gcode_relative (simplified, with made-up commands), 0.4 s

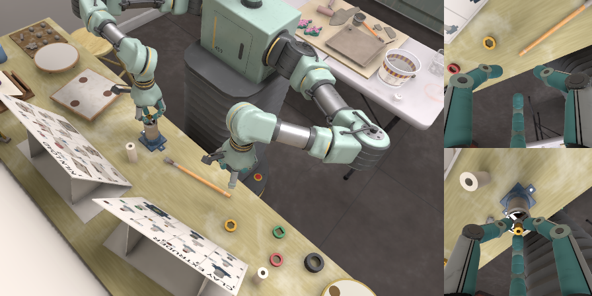R 418 -55 148, 0 0 -100, -96 -27 0, 20, tips 0 -18 147, 15 9 147, -16 9 146. L 400 300 194, 0 0 -100, 8 -100 0, 52, tips 0 34 147, 29 -17 147, -30 -17 147. Base. Camera 807 523 989, -46 -32 -83, -68 73 10

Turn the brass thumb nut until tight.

T1 G91 G1 X-0.7 Y-0.4 Z0.0 A-0.1 B0.2 C45.2 S19.6
T2 G91 G1 X0.0 Y0.0 Z0.0 A0.0 B0.0 C0.0 S52.0
